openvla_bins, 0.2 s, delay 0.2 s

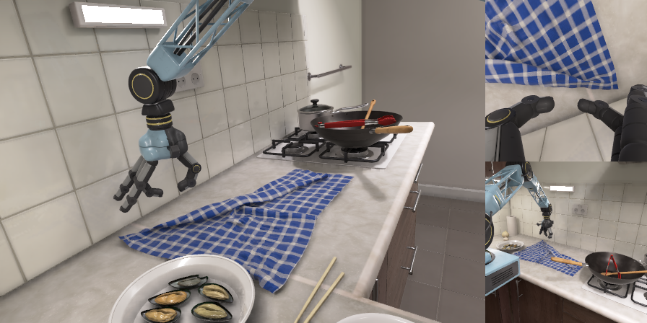R -187 80 799, 6 93 36, -88 22 -41, 38, tips 0 -32 158, 30 118 163, 0 29 160, -30 124 157. Camera 390, -12 -94 -31

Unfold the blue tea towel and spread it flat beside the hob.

159 115 142 130 158 139 63 128 128 128 128 128 128 128 128 128 128 128 128
